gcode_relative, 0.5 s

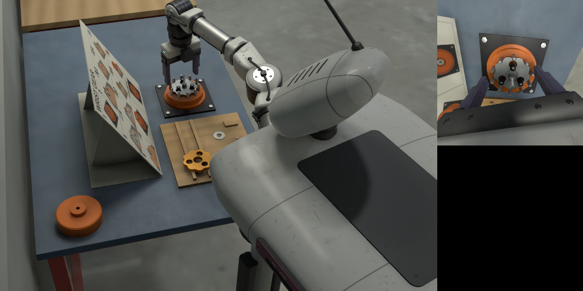R 912 -101 84, 0 0 -100, 4 -100 0, 88. Base. Camera -440 595 1208, 62 -38 -68, -51 -86 2

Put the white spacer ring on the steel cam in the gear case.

G91 G1 X-51.2 Y-0.2 Z34.2 A0.0 B-0.1 C5.8 S48.2
